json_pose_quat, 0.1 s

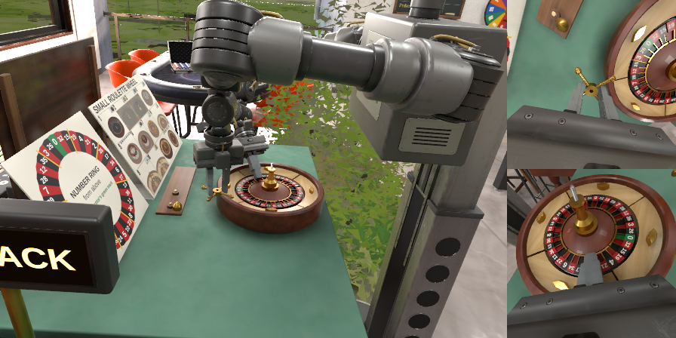R 382 -95 58, -37 64 -67, 87 49 0, 0. L 480 95 111, 1 0 -100, -93 -38 -1, 26. Base. Camera 387 861 557, 1 -89 -45, -100 -4 6
{"right": {"position": [0.382, -0.095, 0.058], "rotation": [0.352, -0.460, -0.790, -0.203], "gripper": 0.000}, "left": {"position": [0.480, 0.095, 0.111], "rotation": [0.002, -0.830, 0.558, -0.004], "gripper": 0.026}, "base": [0.000, 0.000, 0.000]}

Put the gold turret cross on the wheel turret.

{"right": {"position": [0.382, -0.096, 0.058], "rotation": [0.351, -0.460, -0.790, -0.203]}, "left": {"position": [0.436, 0.053, 0.134], "rotation": [0.002, -0.865, 0.502, 0.001], "gripper": 0.000}}
